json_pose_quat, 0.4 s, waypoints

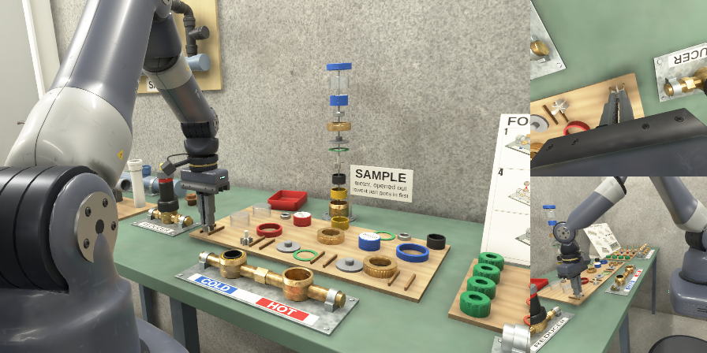R 509 234 47, 0 0 -100, 1 100 0, 6. Base. Camera -89 -372 340, 79 57 -23, 58 -81 -4
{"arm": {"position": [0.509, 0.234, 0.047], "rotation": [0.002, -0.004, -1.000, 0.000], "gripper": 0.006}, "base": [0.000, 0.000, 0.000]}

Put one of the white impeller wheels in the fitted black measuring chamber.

{"arm": {"position": [0.508, 0.231, 0.044], "rotation": [0.002, -0.004, -0.999, -0.047], "gripper": 0.000}}
